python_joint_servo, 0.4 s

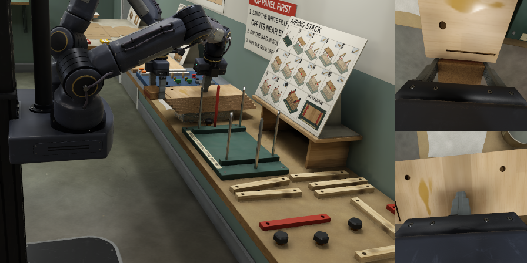R joints -7 66 40 66 -43 64 -45, 544 102 120, -2 31 -95, 100 8 1, 0. L joints -34 28 -15 120 -18 40 39, 361 103 111, 0 0 -100, 8 -100 0, 89. Torso joints 510. Base. Camera -71 -1493 606, 33 87 -36, 94 -32 8
right.servo_j([-0.122, 1.154, 0.697, 1.155, -0.743, 1.110, -0.784])
right.gripper.move(0.000)
left.servo_j([-0.594, 0.494, -0.266, 2.102, -0.313, 0.703, 0.687])
left.gripper.move(0.089)
torso.move(0.510)
base.move(0.000, 0.000, 0.000)

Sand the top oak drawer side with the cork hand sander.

right.servo_j([-0.122, 1.164, 0.692, 1.156, -0.745, 1.107, -0.785])
left.servo_j([-0.677, 0.575, -0.233, 2.028, -0.283, 0.729, 0.778])
left.gripper.move(0.079)
